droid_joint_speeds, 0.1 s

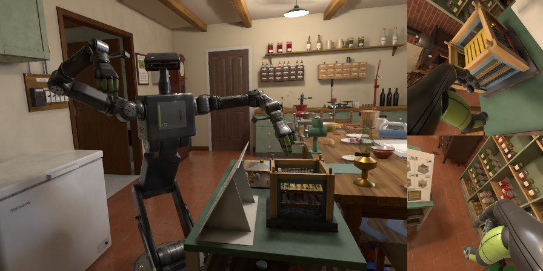R joints 10 117 25 110 111 -79 30, 375 -357 487, 0 0 -100, 100 0 0, 22, tips 15 21 124, 15 72 125, 6 43 74, -10 40 66, -21 39 60. L joints 102 66 -107 97 79 -45 0, 560 348 216, 16 21 -96, -85 53 -2, 44, tips 15 -17 124, 24 -76 126, 7 -76 125, -10 -40 66, -22 -40 60. Torso joints 437. Base. Camera 1416 -597 514, -85 50 -17, 52 85 -4

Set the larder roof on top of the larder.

[-0.01, 0.00, 0.00, 0.00, 0.00, 0.00, 0.00, 0.78, 0.000, 0.000, 0.000, 0.000, 0.000, 0.000, 0.000, 0.000, 0.000, 0.000, 0.000, 0.000, 0.000, 0.000, 0.000, -0.10, 0.80, 0.00, 0.73, -0.48, -0.12, 0.62, 0.54, 0.000, 0.000, 0.000, 0.000, 0.000, 0.000, 0.000, 0.000, 0.000, 0.000, 0.000, 0.000, 0.000, 0.000, 0.000, 0.000, 0.000, 0.000, 0.00]
